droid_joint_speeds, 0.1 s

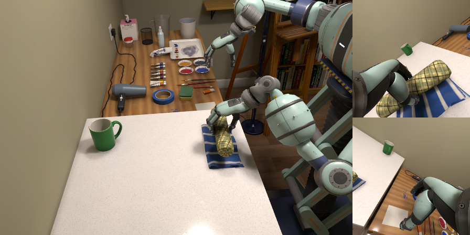R joints 96 50 -84 127 -118 93 -96, 500 -174 165, 0 0 -100, 99 -16 0, 80, tips 15 -1 124, 21 94 125, 4 95 125, -13 95 122. L joints 41 29 -39 124 19 -97 46, 547 130 78, 17 -2 -98, -98 5 -17, 42, tips 15 -17 125, 21 -74 126, 4 -74 125, -13 -75 122. Torso joints 419. Camera 714 911 717, -1 -80 -60, -100 6 -5

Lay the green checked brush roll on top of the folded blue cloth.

[0.00, 0.02, 0.00, 0.01, 0.00, -0.01, 0.00, 0.16, 0.000, 0.000, 0.000, 0.000, 0.000, 0.000, 0.000, 0.000, 0.000, 0.000, 0.000, 0.000, -0.18, 0.03, -0.08, -0.02, -0.16, 0.19, 0.04, 0.71, 0.000, 0.000, 0.000, 0.000, 0.000, 0.000, 0.000, 0.000, 0.000, 0.000, 0.000, 0.000, 0.000]
